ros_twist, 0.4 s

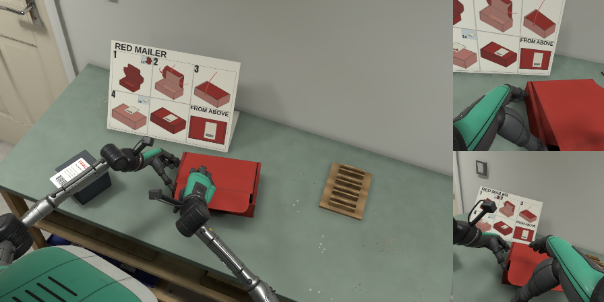R 554 50 172, 25 43 -87, 96 -3 27, 96, tips 15 -12 123, 21 106 124, 4 106 125, -13 107 122, -28 102 104. L 655 140 65, 3 -71 -71, -93 -29 25, 96, tips 18 14 123, 21 -107 124, 4 -106 126, -12 -107 122, -28 -104 102. Base. Camera -111 -311 1280, 59 22 -78, 38 -93 3

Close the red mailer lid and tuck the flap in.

right_twist: {linear: {x: 0.000, y: 0.000, z: 0.000}, angular: {x: 0.00, y: 0.00, z: 0.00}}
right_gripper: {position: 0.096}
right_thumb: {thumb_x: 0.000, thumb_y: 0.000, thumb_z: 0.000}
right_index: {index_x: 0.000, index_y: 0.000, index_z: 0.000}
right_middle: {middle_x: 0.000, middle_y: 0.000, middle_z: 0.000}
right_ring: {ring_x: 0.000, ring_y: 0.000, ring_z: 0.000}
right_little: {little_x: 0.000, little_y: 0.000, little_z: 0.000}
left_twist: {linear: {x: 0.006, y: -0.019, z: 0.000}, angular: {x: 0.01, y: -0.01, z: -0.37}}
left_gripper: {position: 0.096}
left_thumb: {thumb_x: 0.008, thumb_y: 0.002, thumb_z: -0.001}
left_index: {index_x: 0.002, index_y: 0.002, index_z: 0.000}
left_middle: {middle_x: 0.000, middle_y: 0.000, middle_z: 0.000}
left_ring: {ring_x: 0.000, ring_y: 0.000, ring_z: 0.000}
left_little: {little_x: 0.000, little_y: 0.000, little_z: 0.000}
cmd_vel: {linear: {x: 0.000, y: 0.000}, angular: {z: 0.000}}
